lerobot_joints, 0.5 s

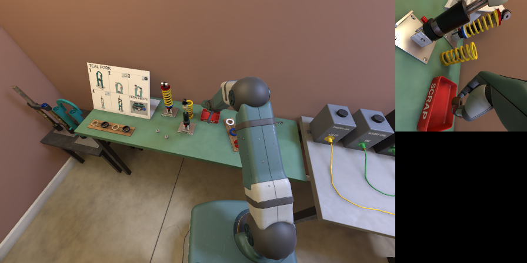R joints -12 50 92 -8 -43, 721 125 76, 34 -35 -87, 71 70 -1, 9, tips 16 32 124, 15 66 125, 7 45 63. Torso joints 655. Base. Camera 15 176 798, 60 3 -80, 4 -100 0
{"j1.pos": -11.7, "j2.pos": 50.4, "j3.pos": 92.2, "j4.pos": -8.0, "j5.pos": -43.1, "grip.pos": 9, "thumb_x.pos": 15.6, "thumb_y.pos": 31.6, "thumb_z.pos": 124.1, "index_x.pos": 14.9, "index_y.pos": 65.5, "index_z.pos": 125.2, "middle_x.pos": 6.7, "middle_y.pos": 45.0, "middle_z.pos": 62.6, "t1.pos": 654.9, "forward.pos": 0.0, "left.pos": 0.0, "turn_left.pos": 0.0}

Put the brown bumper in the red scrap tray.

{"j1.pos": -11.7, "j2.pos": 52.4, "j3.pos": 89.3, "j4.pos": -7.5, "j5.pos": -43.1, "grip.pos": 0, "thumb_x.pos": 16.4, "thumb_y.pos": 41.7, "thumb_z.pos": 121.1, "index_x.pos": 16.5, "index_y.pos": 54.7, "index_z.pos": 122.3, "middle_x.pos": 6.6, "middle_y.pos": 45.1, "middle_z.pos": 62.5, "t1.pos": 655.0, "forward.pos": 0.0, "left.pos": 0.0, "turn_left.pos": 0.0}
